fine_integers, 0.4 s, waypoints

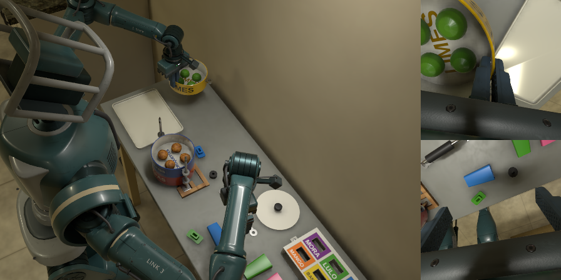R 380 -280 246, 1 0 -100, -12 -99 0, 110. L 455 317 134, -1 0 -100, -94 -33 0, 4. Base. Camera 63 -684 1214, 29 53 -80, 90 -44 4
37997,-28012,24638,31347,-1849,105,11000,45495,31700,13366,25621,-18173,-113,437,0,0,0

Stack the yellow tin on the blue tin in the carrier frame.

37953,-27995,24676,31341,-1692,91,11000,44372,25358,17522,29816,-9883,3,34,-5,23,0
